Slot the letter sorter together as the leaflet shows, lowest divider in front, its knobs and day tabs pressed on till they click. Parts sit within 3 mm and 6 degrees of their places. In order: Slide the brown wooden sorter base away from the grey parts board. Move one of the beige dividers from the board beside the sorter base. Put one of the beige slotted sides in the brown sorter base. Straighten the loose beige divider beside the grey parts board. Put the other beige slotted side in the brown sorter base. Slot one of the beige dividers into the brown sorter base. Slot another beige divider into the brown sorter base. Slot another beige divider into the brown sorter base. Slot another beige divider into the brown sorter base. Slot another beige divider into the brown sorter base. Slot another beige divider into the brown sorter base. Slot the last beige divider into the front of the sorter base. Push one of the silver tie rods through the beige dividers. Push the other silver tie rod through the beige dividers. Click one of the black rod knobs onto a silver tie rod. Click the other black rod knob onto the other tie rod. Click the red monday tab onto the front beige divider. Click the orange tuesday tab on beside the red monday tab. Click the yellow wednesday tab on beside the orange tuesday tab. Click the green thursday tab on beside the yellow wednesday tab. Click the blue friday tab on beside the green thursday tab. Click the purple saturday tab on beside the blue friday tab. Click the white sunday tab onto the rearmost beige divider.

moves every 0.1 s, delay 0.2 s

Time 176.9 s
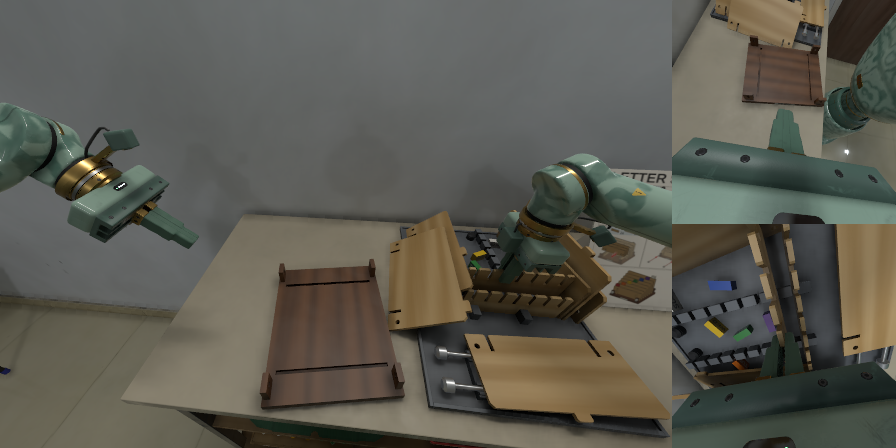C538 R588594327500600500489500401005e627541267 L442563320570571494491500400000e370539261 E500539

R486439501
R471451503499498499500
R455465505499497498500
R444481507500497498500e468489534
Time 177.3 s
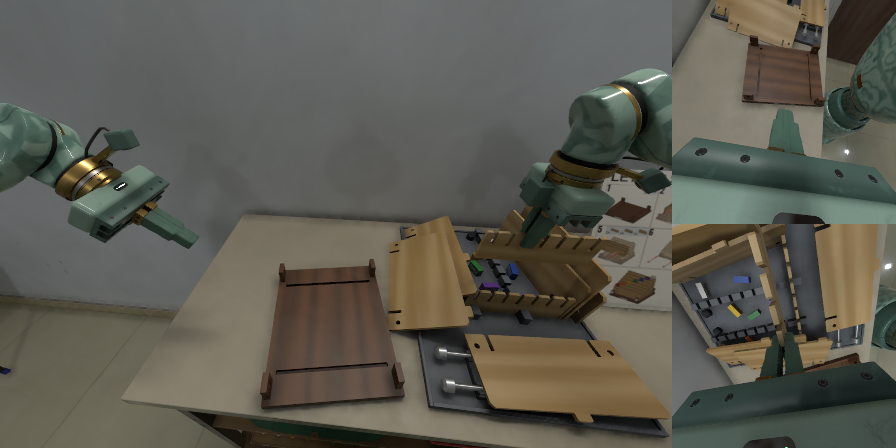C538 R585569328499600500490500401005e625530269 L442563320570571494491500400000e370540261 E500539

R439492507500497498500e464495535
R438499507500496498500e461499534
R438499507500496498500
R438500506500496499500
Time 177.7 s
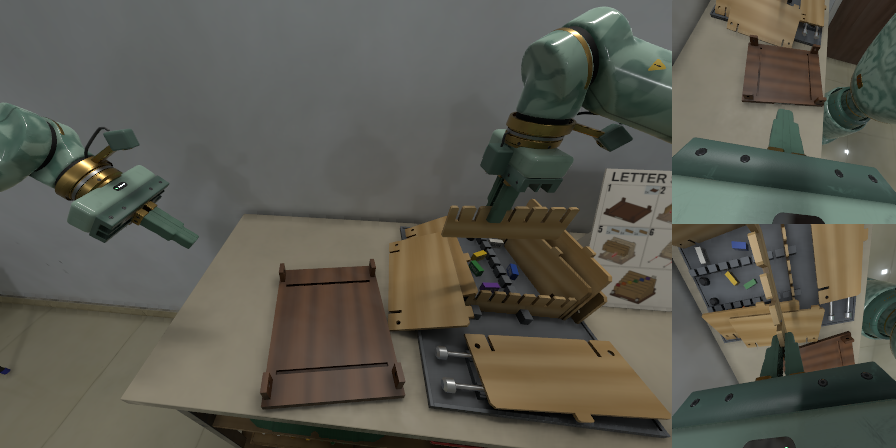C538 R564559330503600499494499400005e612524282 L442563320570571494491500400000e370539261 E500539

R437500507501496499500
R438500507501497499500
R438501507501497498500
R437504507501496498500
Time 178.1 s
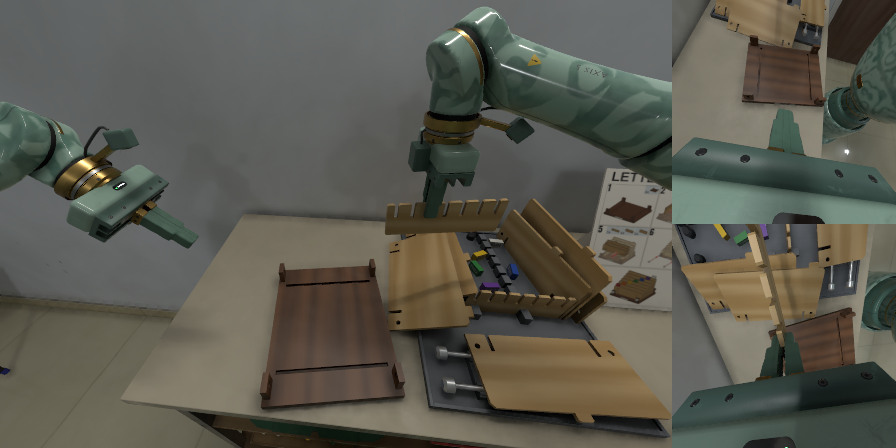C538 R538559333505600499500499400005e593522295 L442563320570571494491500400000e370539261 E500539

R439509508501496499500e441504511
R446522507501497499500e448515508
R457537506501498500500e458525507
R473551504501498500500e478534505
